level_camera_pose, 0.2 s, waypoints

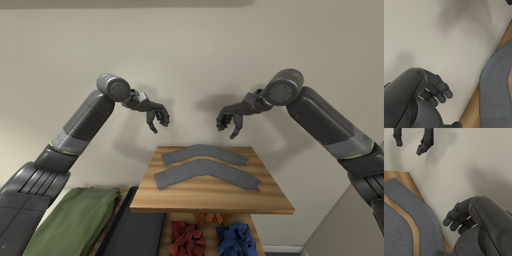R 127 221 421, -11 98 14, -56 -18 81, 40, tips 15 19 124, 21 75 125, 4 75 125, -13 75 121, -27 77 109. L -132 231 482, 10 99 14, -58 17 -80, 40, tips 15 -20 124, 21 -75 125, 4 -75 125, -13 -75 121, -28 -77 109. Base. Head 0 26. Camera 718, 0 44 90, 100 0 0
R532555355489598514444482581040t500500500i500500500m500500500r500500500l500500500 L467558371510599514442517420040t500500500i500500500m500500500r500500500l500500500 B500500500 E500500

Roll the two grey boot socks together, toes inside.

R532555355490598514444482581040r500501500l500501500 L467558370510598514443517420040t500499500 B506483500 E501500
